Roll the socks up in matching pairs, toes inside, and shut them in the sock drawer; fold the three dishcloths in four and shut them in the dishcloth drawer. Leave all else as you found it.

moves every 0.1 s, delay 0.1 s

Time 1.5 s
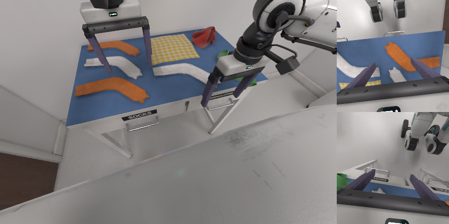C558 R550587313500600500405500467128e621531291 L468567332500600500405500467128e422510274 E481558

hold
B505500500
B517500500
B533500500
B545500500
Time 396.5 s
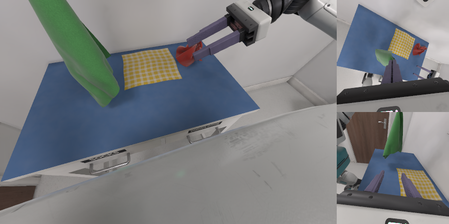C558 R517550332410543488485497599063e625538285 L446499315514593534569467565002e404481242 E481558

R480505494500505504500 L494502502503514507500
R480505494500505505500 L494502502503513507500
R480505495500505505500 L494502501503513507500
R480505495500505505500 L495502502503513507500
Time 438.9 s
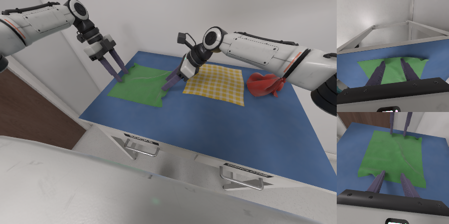C554 R497594352441579516527500596056e583535282 L444595367536593490527500596056e400530301 E514554

L500502500
R500502500
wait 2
R500502500500500500496 L500502500500500500496
hold
R500502501500500500496 L500502500500500500496
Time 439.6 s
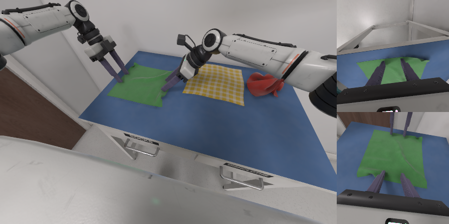C554 R497594352440579517527500596056e583536282 L444595367536593490527500596056e400529302 E514554

hold
R500502500500500499496 L500502500500500500496
hold
hold
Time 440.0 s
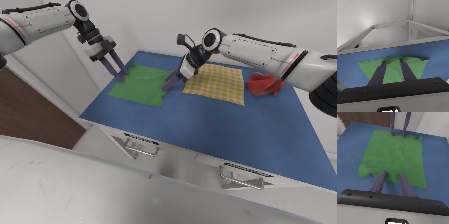C554 R497594352441579517527500596048e583536282 L444595367536593490527500596049e400529302 E514554

hold
R500502501500500500496 L500502501500500500496
hold
R500502501500500500496 L500502500500500500496
hold
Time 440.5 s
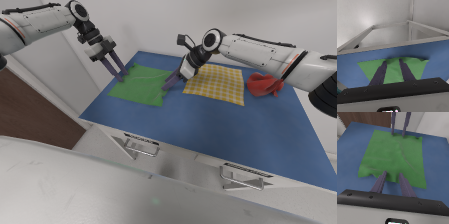C554 R497594352440579517527500596045e583536282 L444595367536593490527500596045e400529302 E514554

hold
hold
R500502500500500499496 L499502500500500500496
hold
R500502501500500500497 L500502501500500500497
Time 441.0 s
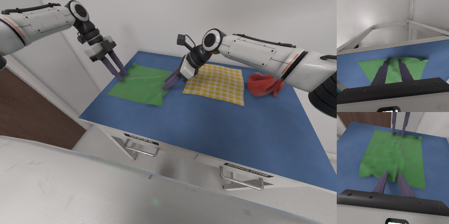C554 R497594352440578516527500596037e583536282 L444595367536593490527500596038e400529301 E514554

hold
hold
hold
R500502501500500499496 L499502500500500501496
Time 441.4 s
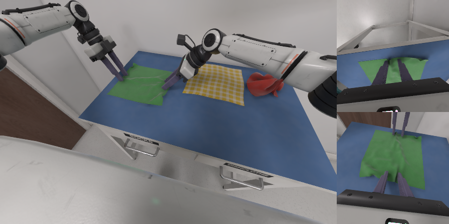C554 R497594352440578516527500596035e583536282 L444595367537593490527500596035e400529302 E514554

hold
R500502500500500500496 L500502500500500500496
hold
hold
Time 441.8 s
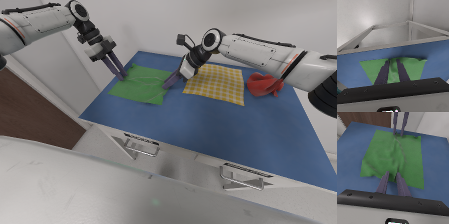C554 R497594352440579516527500596027e582536282 L444595367536593490527500596027e400529302 E514554

hold
R500502501500500500496 L499502501500500500496
hold
R501502501500500499497 L500502500499500500497
hold
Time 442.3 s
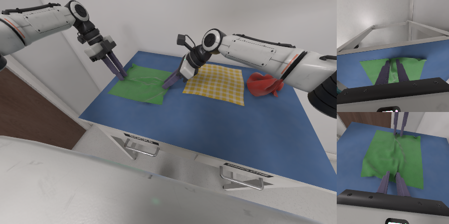C554 R497594352440578516527500596023e582536282 L444595367536593490527499596023e400529302 E514554

hold
hold
R500502500500500500496 L499502500500500500496
hold
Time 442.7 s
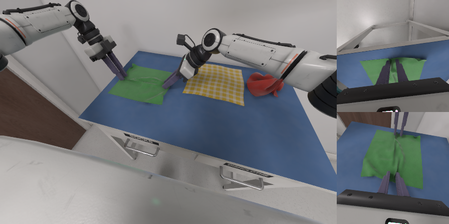C554 R497594353440579516527500596017e582536282 L444595367537593490527500596017e400529302 E514554

R500502500500500500496 L500502500500500501496
hold
L500502500
hold
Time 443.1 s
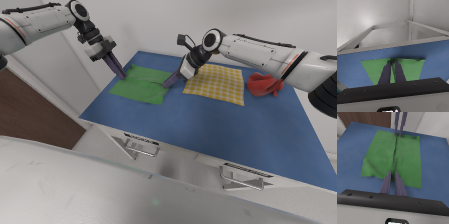C554 R497594353440578517527500596014e583536282 L444595367536593490527500596014e400529302 E514554

R500502500500500499496 L500502500500500500496
hold
R500502499499500500497 L499503500500500500497
R500502499499500500500
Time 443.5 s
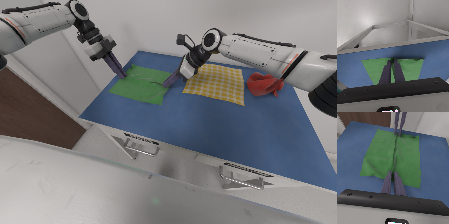C554 R497594353441579517527499596005e583536282 L444594367536593490527500596008e400529302 E514554

R500502500500500500504
hold
hold
R500501499499500499497 L500503501500500500497
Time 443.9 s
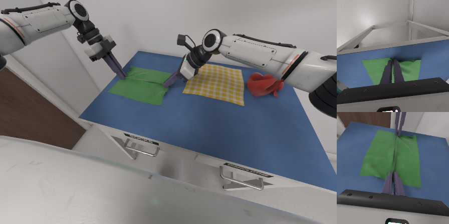C554 R497594353440578517527499596007e583536282 L444595367536593490527500596008e400529302 E514554

hold
hold
hold
hold
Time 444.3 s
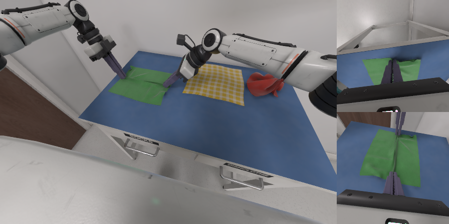C554 R497594352441579517527500596002e583535282 L444595367537593490527500596003e400529302 E514554

hold
R499501500500500500497 L500502500
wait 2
R500500500500499500505
hold
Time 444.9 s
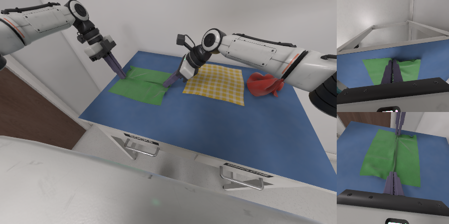C554 R497594352441579517527500596002e583535282 L444595367536593490527500596003e400529302 E514554

hold
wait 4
R500496500 L500497500
R500492500e500492500 L499492500e500499501
R500488500 L499488500e500495500
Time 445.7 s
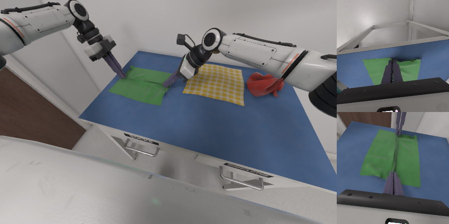C554 R497594352441579516526500596002e583535282 L444594367536593490527500596003e400529301 E514554

R500486500 L500486500
R500485500 L500483499
R500484500 L500482499
R500483500 L500483499
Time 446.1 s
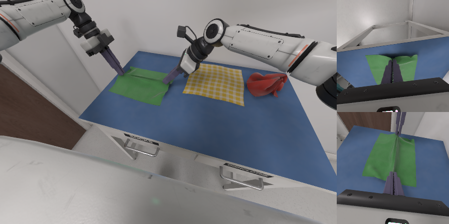C554 R497588352441579516526500596002e583532282 L444588367536593490527500596003e399527301 E514554

R500483500 L500483500
R500483499501500500500 L500482499501500500500
R500482499503500500500 L499481498502500499500
R500480499505500499500 L499480498505500499500
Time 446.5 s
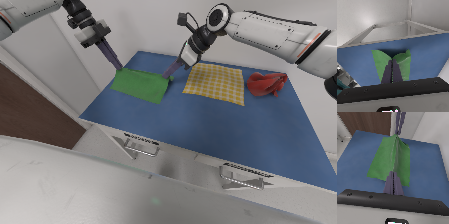C554 R497581352441579517526500596002e583528281 L444581367536593491527499596003e399524300 E514554

R500479498506500498500 L499479498507500499500
R500478498508500498500e508480494 L499478498508500498500
R500479498509500498500 L499479498508500497500
R500481498509500498500 L499481498509500497500e484495485
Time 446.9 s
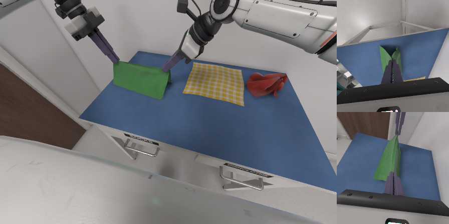C554 R497571351443578525526489596002e586521279 L444571366538592500527489596003e393522296 E514554

R500483499508500498500 L499483498508500498500
R500486499506500498500 L499486498506500498500
R500489499505500499500 L500490499505500499500
L500494499
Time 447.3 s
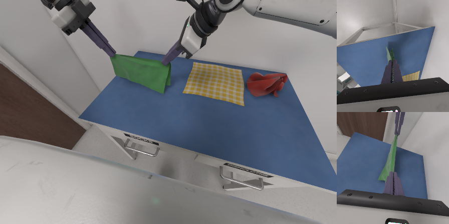C554 R497564351445576534526478594002e589515277 L443564365541591510526478594003e387520290 E514554

hold
R500500500
hold
R500500500
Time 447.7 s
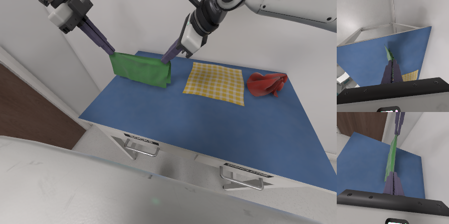C554 R497562350445575536526475593002e590514276 L443561364542590513526474593003e387520289 E514554

hold
hold
hold
hold
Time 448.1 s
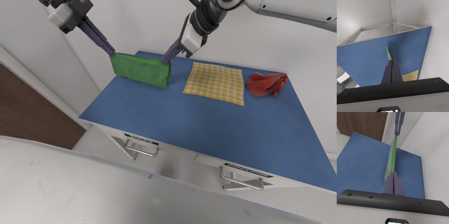C554 R497562351445575536526475593002e590514276 L443561364542590513526475593003e387520289 E514554

hold
hold
hold
hold
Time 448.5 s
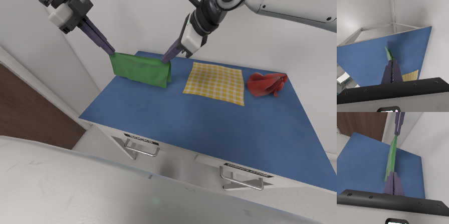C554 R497562351445575536526475593002e590514276 L443562364541590513526475593003e387520289 E514554

hold
hold
hold
hold
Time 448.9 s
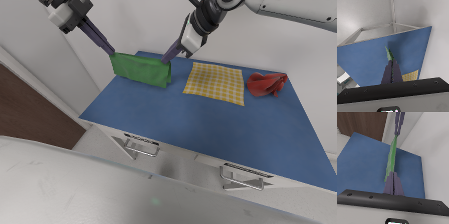C554 R497562350445575536526475593002e590514276 L443562364541590513526475593003e387520289 E514554

hold
hold
hold
hold
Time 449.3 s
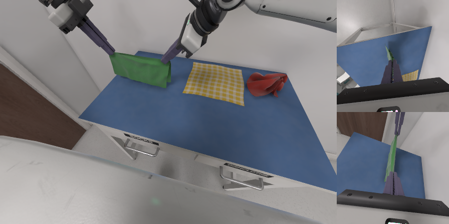C554 R497562350445575536526475593002e590514276 L443561364541590513526475593003e387520289 E514554

hold
Re501508502
Re502522505
Re500530507
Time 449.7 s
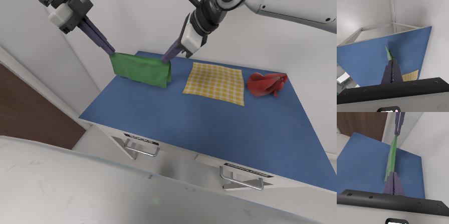C554 R497562350445575536526475593002e590515276 L443561364542590513526475593003e387520289 E514554

Re499533506
Re496534506
R499500500501500499500e492534506
Re489533504
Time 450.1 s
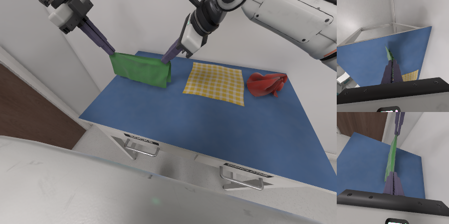C554 R497562350445575536526475593002e589530279 L443562364542590513526475593003e386520289 E514554

Re488532503
Re484530503
Re481530502
Re478530501
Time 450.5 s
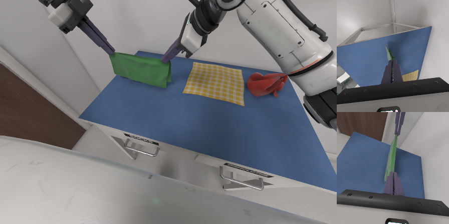C554 R497562350445575536525474593002e583544281 L443561364541590513526475593003e387520289 E514554

Re477527500
R500500500e474523500
Re471522499
Re469520498
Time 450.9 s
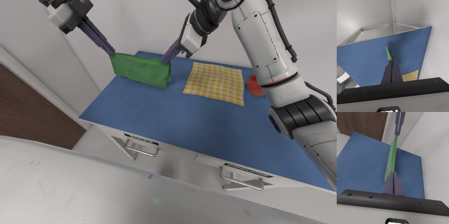C554 R497562350445575536526474593002e573556281 L443562364541590513526475593003e387520289 E514554

Re467517497
Re469513496 L500500500
R500503497 L499503497
R499505493 L498506494
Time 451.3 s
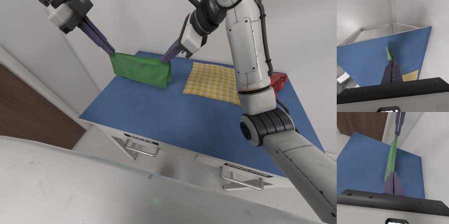C554 R497562350445575536526474593002e559564279 L443562364541590513526475593003e387520289 E514554

R498507490e508507497 L498507492
R498508489e509509496 L497508490501500500500
R497510487501500500500e505513494 L497510488502500499500
R496512485502500500500 L496512486503500499500
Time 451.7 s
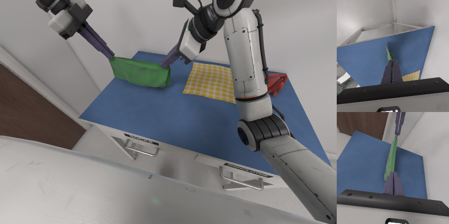C554 R496565347446575537526473593002e560568278 L442565361541590514526474593003e383522286 E514554

R496514484504500499500 L495514484504500499500
R496516483505500498500 L495515483505500499500
R496516483505500498500 L496515483506501498500
R496515484505499498500 L496515484506501498500
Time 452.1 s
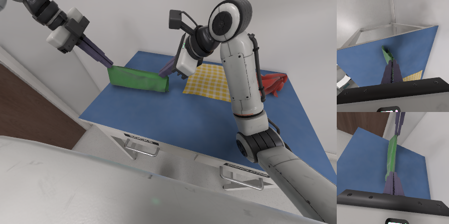C554 R494571339447574542526467591002e562577273 L441571354543588519525468591003e376527277 E514554

R496514485505499499500 L496514485505500499500
R497514485505500499500 L496513485505500499500
R501501500500500500500 L501499501500500500500
hold
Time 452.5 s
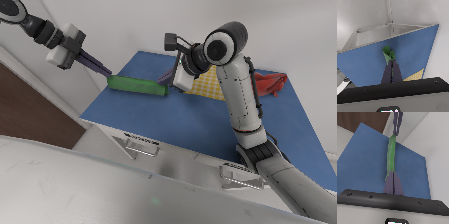C554 R493575335448572546525462589002e564583268 L439577347545585527525459588003e370532266 E514554

hold
R501502500499500500500
hold
R501500501500500500500
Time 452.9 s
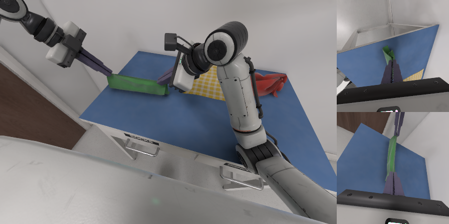C554 R493574335448572546525461589002e564583269 L440576349545586525525461589003e372531269 E514554

R500500501e508496502
Re514493504
Re515492504 L500500500
hold
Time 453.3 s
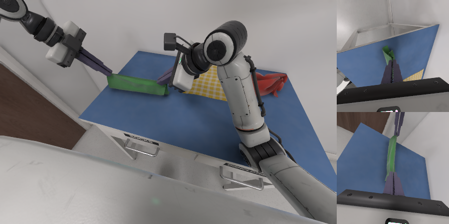C554 R493575335448572546525461589002e566581269 L440576349544586525525461589003e371531268 E514554

hold
hold
hold
hold
Re504498501
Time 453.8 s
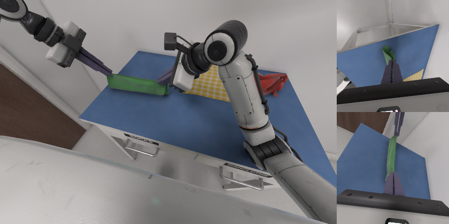C554 R493574335448572546525461589002e568580270 L440576349544586525525461589003e371531268 E514554

Re518488505
Re531478508
Re534472508
Re532469507
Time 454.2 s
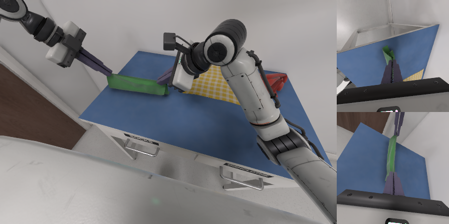C554 R493574335448572547525461588002e576575272 L439576349544586525525461589003e371531268 E514554

Re530466506
Re526464505
Re522462504
Re521460502
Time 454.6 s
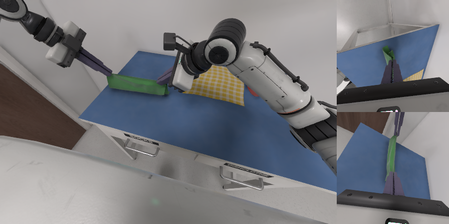C554 R493574335448572547525461588002e589560275 L439576349544586525525461589003e371531268 E514554

Re517459501
Re512464500
hold
hold
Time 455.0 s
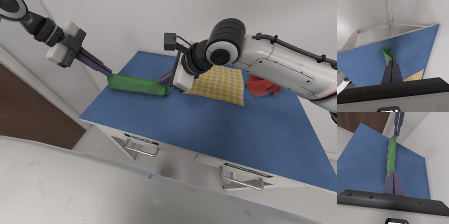C554 R493574335448571547525461588002e596543276 L439576349544586525525461589003e371531268 E514554

hold
hold
R500501499502497498500 L500501499
R499502498504493496500 L499501498
R499502497505490495500 L499502497
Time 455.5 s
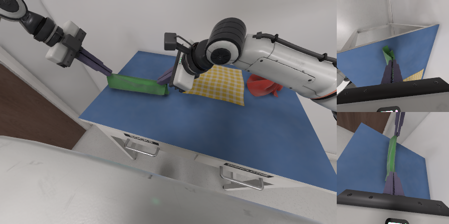C554 R493574335448572546523460589002e596542276 L440576349544586525525461589003e371531268 E514554

R500503497506489494500 L499503497
R500503497506488493500 L499503497501500500500
R499503496506487493500e501494500 L499503496
R499504496506487493500e501494500 L499503496
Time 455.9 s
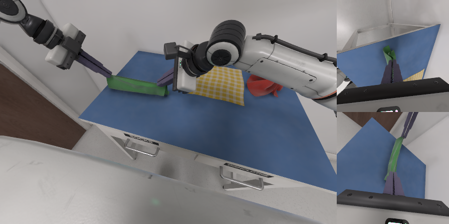C554 R492576333447572544504451587002e597541275 L439577347544586526525461588003e371531267 E514554

R499504496507487493500e500497500 L499503497
R499503496506488494500e500498500 L499502497
R500503496505490494500e501496500 L499502496501500499500
R500503498504492495500 L499502497
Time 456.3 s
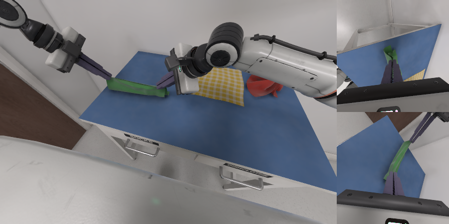C554 R492578331446574540482443580002e597540275 L439578346544586526525460588003e370532265 E514554

R500501498503494497500 L499501499
R500501499502496498500
hold
hold
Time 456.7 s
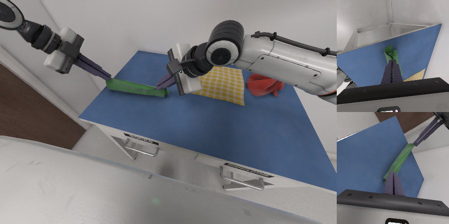C554 R492577331446575539471440575002e597538276 L439578345545585526525459588003e369533264 E514554

hold
R500504496 L499504496501500500500
R499509492 L498508493502500500500
R498511490 L497510490503500500500
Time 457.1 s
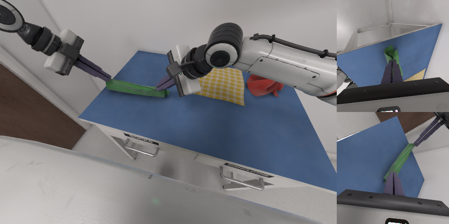C554 R492579329446575539471440575002e597538275 L438579344545585527525459588003e369533263 E514554

R497512489 L497511489504500499500
R497513488 L496512488503500499500
R497513488 L497512488503500499500
R497512488 L497512489
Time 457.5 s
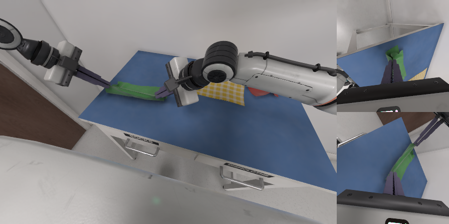C554 R490584324446575539471440575002e598541275 L437584339546583531524454585003e367535255 E514554

R497511488 L497511489502500500500
R498511489 L497511488502500500500
R498510489 L497510488502500499500
R498509490 L497508490
